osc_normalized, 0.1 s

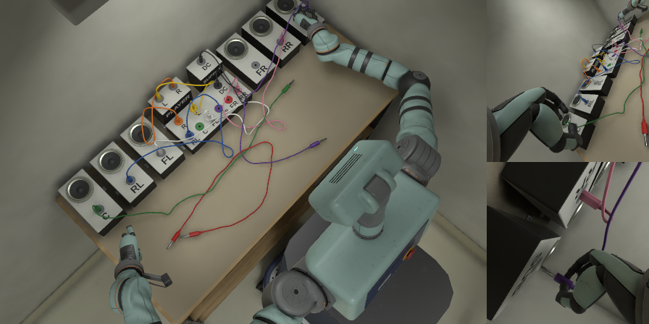R 677 -536 114, 47 -85 -24, 88 46 10, 3, tips 14 27 91, 15 47 93, 5 38 52. L 474 388 232, 23 -12 -97, -85 46 -26, 12, tips 14 -22 90, 14 -57 91, 6 -36 62. Base. Camera 132 350 1421, 23 -24 -94, -73 -68 0

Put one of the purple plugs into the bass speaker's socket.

[0.000, 0.000, 0.000, 0.000, 0.000, 0.000, 1.00, 0.000, 0.000, 0.000, 0.000, 0.000, 0.000, 0.000, 0.000, 0.000, 0.000, 0.000, 0.000, 0.000, 0.000, 0.000, 0.70, 0.000, 0.000, 0.000, 0.000, 0.000, 0.000, 0.000, 0.000, 0.000, 0.000, 0.000, 0.000]
